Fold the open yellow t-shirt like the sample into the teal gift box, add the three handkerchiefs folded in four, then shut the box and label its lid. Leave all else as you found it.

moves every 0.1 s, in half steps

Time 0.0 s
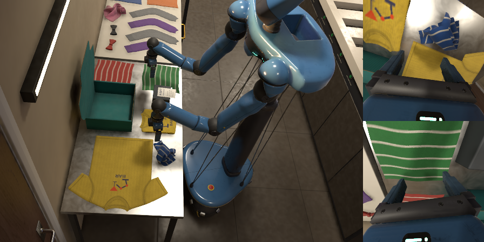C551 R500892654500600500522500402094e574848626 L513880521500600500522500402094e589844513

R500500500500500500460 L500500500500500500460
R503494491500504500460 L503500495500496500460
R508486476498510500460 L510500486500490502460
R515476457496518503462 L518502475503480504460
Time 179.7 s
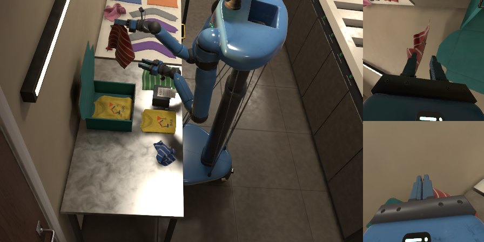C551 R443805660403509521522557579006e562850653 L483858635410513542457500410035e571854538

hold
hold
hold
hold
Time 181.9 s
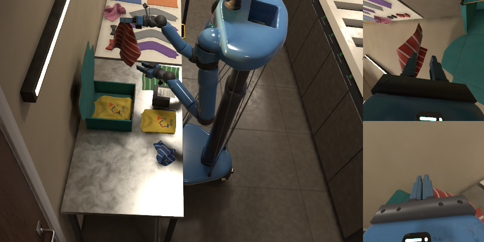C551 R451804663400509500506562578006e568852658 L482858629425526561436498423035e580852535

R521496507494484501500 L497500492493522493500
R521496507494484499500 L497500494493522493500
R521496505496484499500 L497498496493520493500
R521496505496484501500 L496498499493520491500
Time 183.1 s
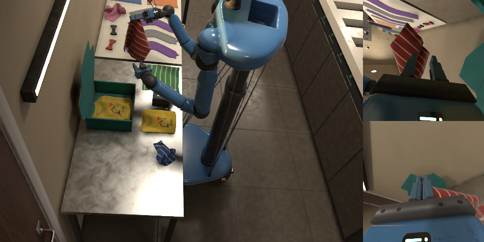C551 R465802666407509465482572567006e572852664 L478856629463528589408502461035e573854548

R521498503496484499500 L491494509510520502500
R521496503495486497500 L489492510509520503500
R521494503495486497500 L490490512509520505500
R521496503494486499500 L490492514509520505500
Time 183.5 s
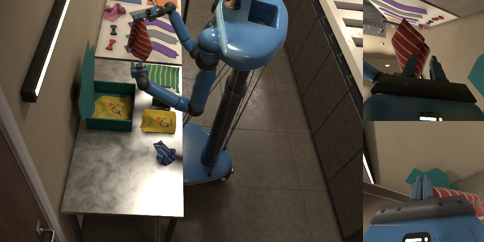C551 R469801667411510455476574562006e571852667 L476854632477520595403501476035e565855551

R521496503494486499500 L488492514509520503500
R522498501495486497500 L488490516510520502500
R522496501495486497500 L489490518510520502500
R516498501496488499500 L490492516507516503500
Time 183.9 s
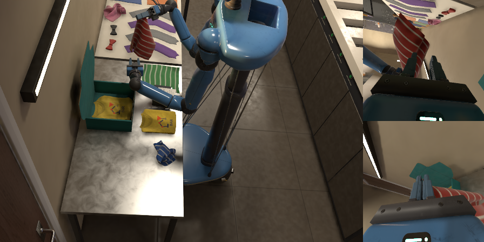C551 R474800667417509445471577556006e571852669 L474852635491512599400500491035e555854554

R512498500498492498500 L493494509504510501500
L497498505502506500500
R504496499500498500500
hold
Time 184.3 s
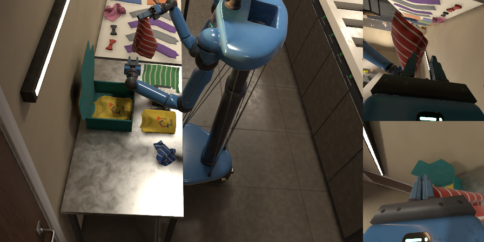C551 R476800668419509442470578554006e570851670 L473851637497510599400500497035e551854555

R500500500
hold
hold
hold
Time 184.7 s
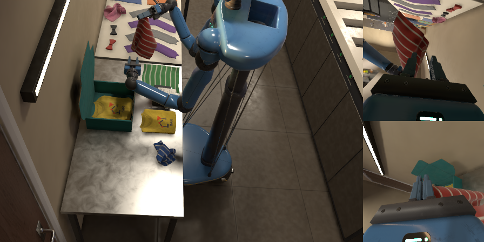C551 R476800668419509442469578554006e570851670 L473851637496511599400500496035e551854555

hold
hold
hold
hold
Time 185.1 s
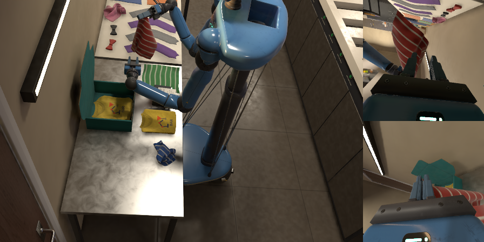C551 R476800668419509442469578554006e570851670 L473851637496511599400500496035e551854555

hold
hold
hold
hold
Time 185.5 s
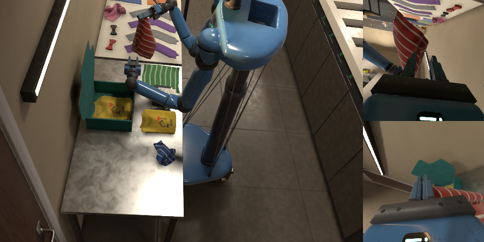C551 R476800668419509442469578554006e570851670 L473851637496511599400500496035e551854555

hold
hold
hold
hold
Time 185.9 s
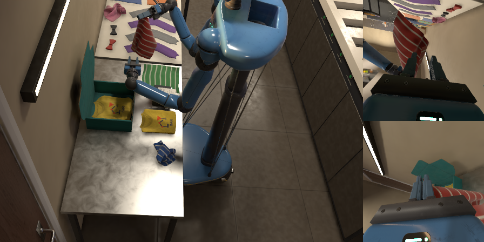C551 R476800668419509442469578554006e570851670 L473851637496511599400500496035e551854555

hold
hold
hold
hold
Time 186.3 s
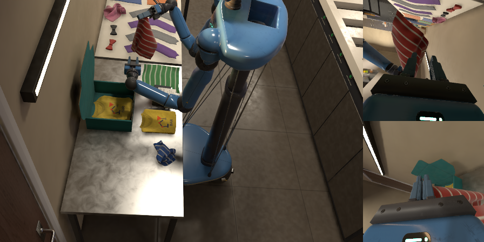C551 R476800668419509442469578554006e570851670 L473851637496511599400500496035e551854555

hold
hold
hold
hold
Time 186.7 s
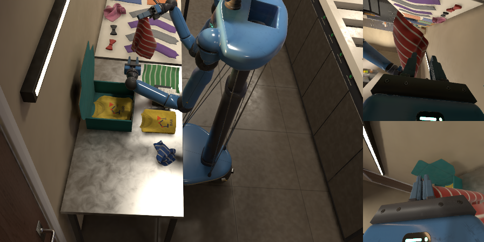C551 R476800668419509442469578554006e570851670 L473851637496511599400500496035e551854555

hold
hold
hold
hold
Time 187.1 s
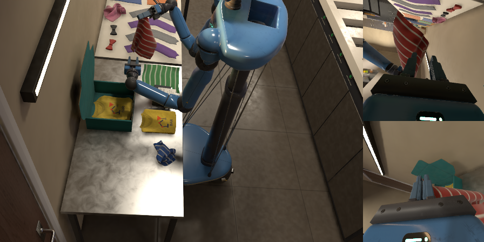C551 R476800668419509442469578554006e570851670 L473851637496511599400500496035e551854555

hold
hold
hold
hold
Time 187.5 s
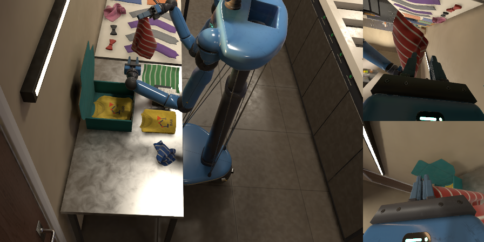C551 R476800668419509442469578554006e570851670 L473851637496511599400500496035e551854555

hold
hold
hold
hold
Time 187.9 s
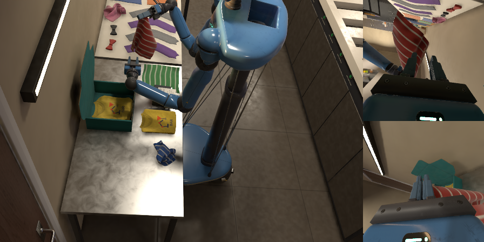C551 R476800668419509442469578554006e570851670 L473851637496511599400500496035e551854555

hold
hold
hold
hold
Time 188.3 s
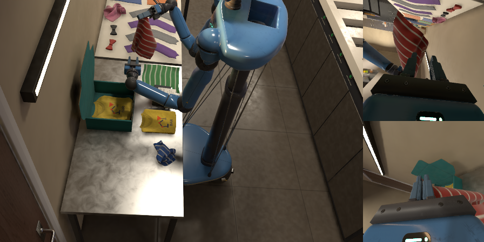C551 R476800668419509442469578554006e570851670 L473851637496511599400500496035e551854555

hold
hold
hold
hold
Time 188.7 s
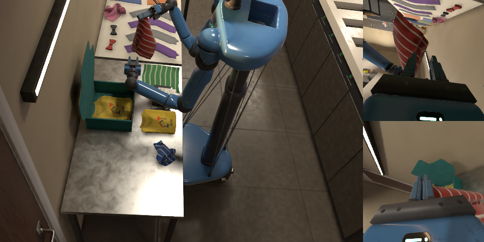C551 R476800668419509442469578554006e570851670 L473851637496511599400500496035e551854555

hold
hold
hold
hold
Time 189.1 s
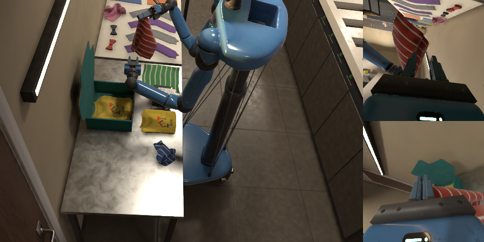C551 R476800668419509442469578554006e570851670 L473851637496511599400500496035e551854555

hold
hold
hold
hold
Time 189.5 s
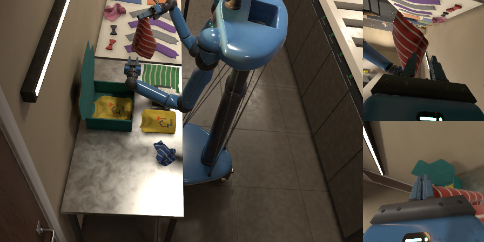C551 R476800668419509442469578554006e570851670 L473851637496511599400500496035e551854555

hold
hold
hold
hold
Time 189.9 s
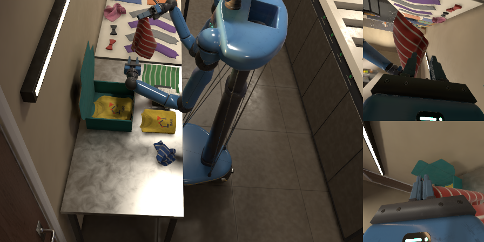C551 R476800668419509442469578554006e570851670 L473851637496511599400500496035e551854555

hold
hold
hold
hold
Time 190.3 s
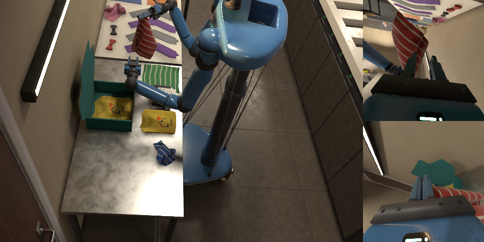C551 R476800668419509442469578554006e570851670 L473851637496511599400500496035e551854555

hold
hold
hold
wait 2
L505500507500494500500
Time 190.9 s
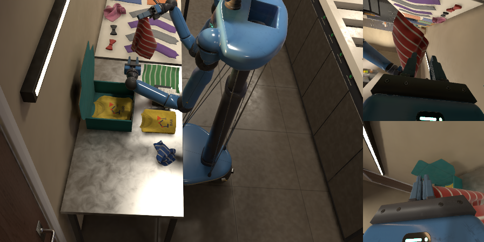C551 R476800668419509442469578554006e570851670 L473851637496511599400500496035e551854555

L508500513500488500500
L511500521500482500500
L512498524500476500500
L510498527500474500500
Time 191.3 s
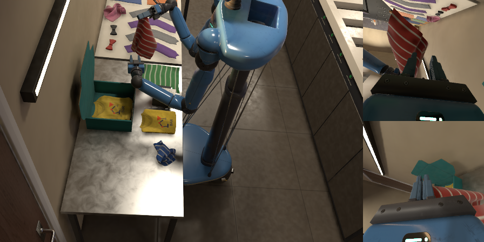C551 R476800668419509442469578554006e570851670 L475851641483511598401500483035e558854554

L506500527500474502500
L500500526500474502500
L498500527500476500500
L496498527502478500500
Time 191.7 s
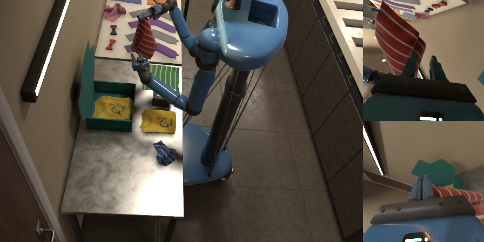C551 R476800668419509442469578554006e570851670 L475851647465511593406499465035e564855552

L492500528502482500500
L490500528500486500500
L488500528500488500500
L488500528
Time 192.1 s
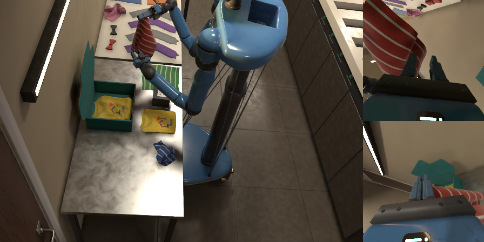C551 R476800668419509442469578554006e570851670 L473851653454510588411500454035e562855553

L488500528500498500500
L489500522
L490500514
L495498507
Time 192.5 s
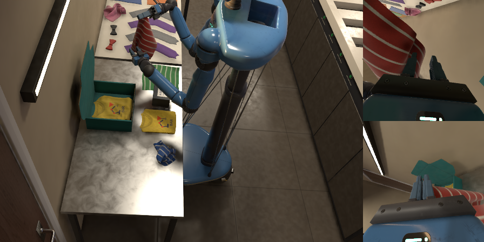C551 R476800668419509442469578554006e570851670 L470852658453510588412500453035e559854556

hold
hold
hold
hold
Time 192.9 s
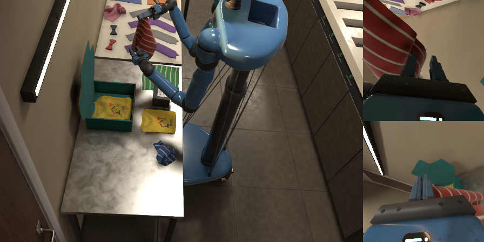C551 R476800668419509442469578554006e570851670 L470851659453510588412500453035e559854556

L500500500500500500491
hold
hold
L500500500500500500491
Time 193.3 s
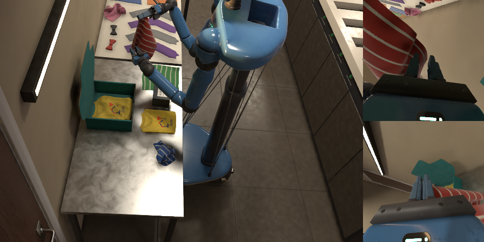C551 R476800668419509442469578554006e570851670 L470851659453510588412500453026e559854556

hold
L500500498500500500491
hold
L500498500500500500495
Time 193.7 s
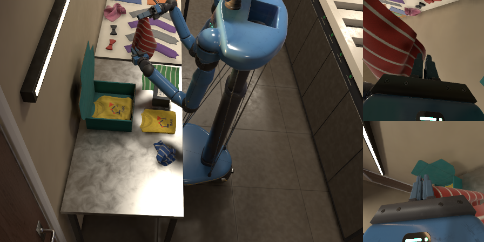C551 R476800668419509442469578554006e570851670 L470852658453510588412500453011e559854556

hold
L500500500500500500497
hold
hold
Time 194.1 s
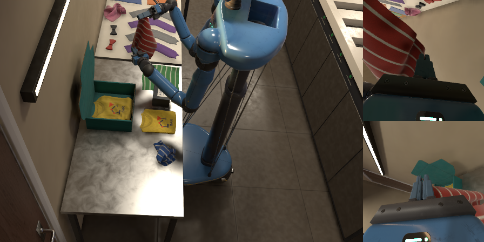C551 R476800668419509442469578554006e570851670 L470852659453510588412500453002e559854556

hold
hold
hold
hold
